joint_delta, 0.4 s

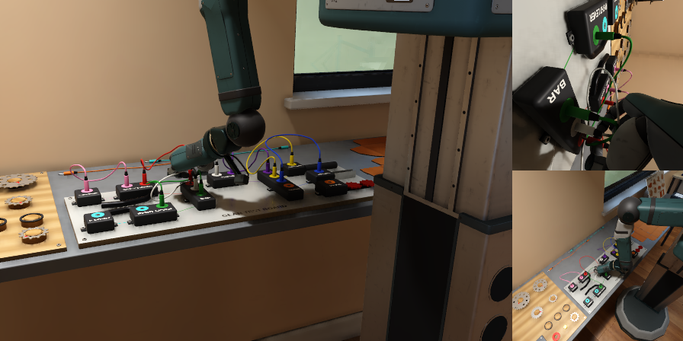R joints 68 88 106 -73 -64, 215 -449 54, -30 -71 -63, 93 -38 -1, 0, tips 16 37 106, 20 56 109, 6 45 63. Torso joints 897. Base. Camera 611 601 426, -45 -84 -31, -88 47 2

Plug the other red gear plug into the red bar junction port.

R502496500516509501t503514492i502486491m500500500 B500500500
